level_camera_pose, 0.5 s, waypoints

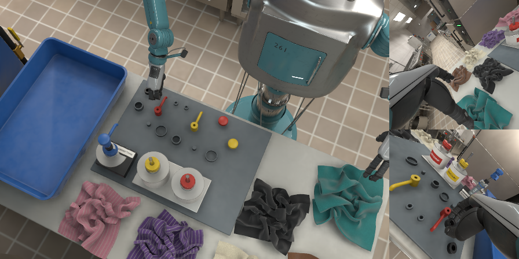R -133 1217 644, 0 100 0, -34 0 -94, 19, tips 15 30 124, 24 64 125, 7 64 125. L 500 955 304, 0 100 0, 43 0 91, 96, tips 15 12 123, 21 -106 124, 4 -106 125. Base. Camera 2198, 0 93 37, 100 0 0
R467804411500600500466500406019t500500500i500500500m500500500 L625739326500600500543500591096t500500500i500500500m500500500 B500500500

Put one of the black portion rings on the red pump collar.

R481782367500600500466500406004t500508498i500496499m500496499
